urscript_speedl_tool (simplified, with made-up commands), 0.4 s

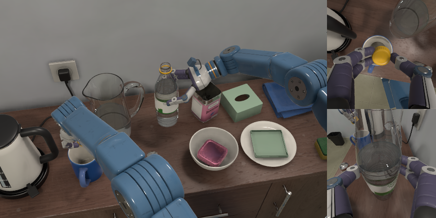R 15 885 808, -89 41 -22, -24 2 97, 66, tips 0 -44 146, 12 39 146, -12 39 146. L -233 876 616, -10 92 38, 94 -4 34, 29, tips 0 24 145, 12 -21 146, -12 -22 146. Camera 1074, 0 77 64, 100 0 0

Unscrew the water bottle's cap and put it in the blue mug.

right: speedl(in_tool([-0.094, 0.031, 0.020, -0.06, 0.02, 0.06]), a=5)
right: rq_move(151)
right: set_thumb([0.000, 0.000, 0.000])
right: set_index([0.000, 0.000, 0.000])
right: set_middle([0.000, 0.000, 0.000])
left: speedl(in_tool([-0.010, -0.016, 0.050, -0.01, 0.04, 0.19]), a=5)
left: rq_move(227)
left: set_thumb([0.000, 0.000, 0.000])
left: set_index([0.000, 0.000, 0.000])
left: set_middle([0.000, 0.000, 0.000])
